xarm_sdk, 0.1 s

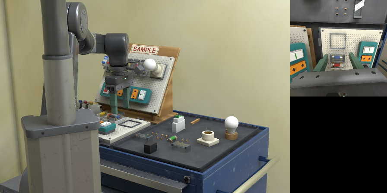R 515 -326 81, 0 0 -100, -64 77 0, 65. Base. Camera -986 140 547, 90 -34 -26, -36 -93 -2
arm.set_servo_cartesian([515.0, -326.3, 81.2, -180.0, 0.0, -140.5])
arm.set_gripper_position(504)
base.move(0.0, 0.0, 0.0)

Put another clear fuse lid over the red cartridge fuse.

arm.set_servo_cartesian([484.5, -337.7, 82.6, -180.1, 0.0, -131.6])
base.move(-0.1, 0.2, 0.0)
